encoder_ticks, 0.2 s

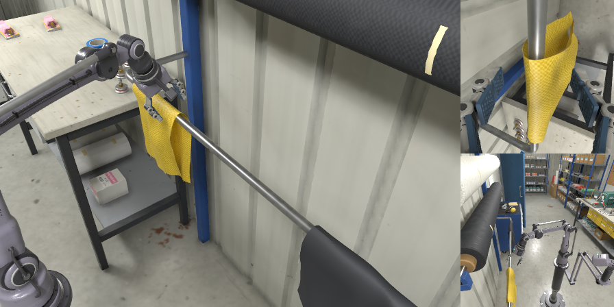R joints -18 5 86 2 63 -75, 495 164 1160, 42 16 -89, -90 0 -43, 75. Camera 57 -682 1753, 47 62 -63, 79 -61 0
1848,2105,3025,2067,2767,1196,75

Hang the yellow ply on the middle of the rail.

1817,2142,3064,2051,2767,1231,75
